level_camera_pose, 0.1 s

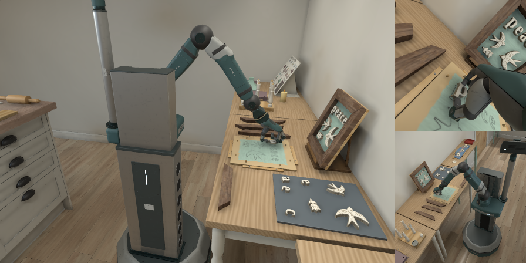R 363 555 1057, 0 100 1, 98 0 -19, 22, tips 16 22 106, 17 72 107, 6 45 63. Base. Camera 1432, 0 42 91, 100 -1 0
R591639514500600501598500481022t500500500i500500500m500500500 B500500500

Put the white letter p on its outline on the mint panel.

R591640514500600501598500481006t500508498i501492497
